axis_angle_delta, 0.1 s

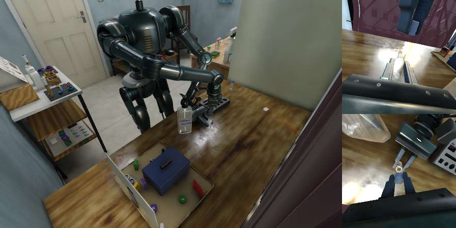R 514 -7 131, 0 0 -100, -51 86 0, 23. L 512 -7 43, 96 -23 -13, -23 -97 1, 26. Base. Camera 854 -678 744, -53 55 -65, 75 66 -5

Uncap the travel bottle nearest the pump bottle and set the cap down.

right position: 0.0 -0.6 3.5; rotation: 0.02 0.03 -1.00 5.5; gripper: 1.7
left position: 0.1 -0.1 0.1; rotation: 0.33 0.30 -0.90 0.1; gripper: 2.0
